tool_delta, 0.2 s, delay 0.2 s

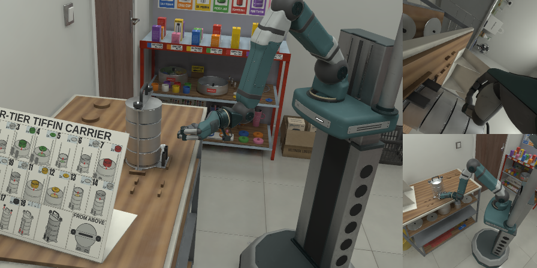R -42 587 1177, -98 19 10, -12 -10 -99, 0, tips 18 38 105, 20 50 107, 7 44 67. Base. Camera 1620, 3 45 90, 100 -6 0

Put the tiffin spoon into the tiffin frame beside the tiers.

R509455497515542535500t500501500i500499499m500500500 B500500500
